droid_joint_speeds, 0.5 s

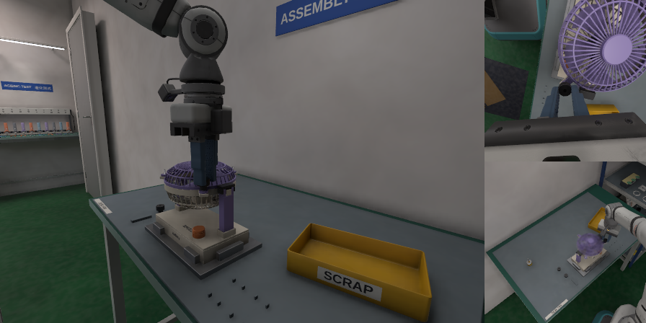R joints 43 14 106 0 61 -138, 403 -323 170, 0 0 -100, 100 9 0, 20. Torso joints 372. Base. Camera 98 -593 275, 83 53 -19, 54 -84 1

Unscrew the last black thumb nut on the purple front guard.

[0.00, -0.02, 0.03, -0.01, -0.01, 2.22, 0.68, 0.000, 0.000, 0.000, 0.000]
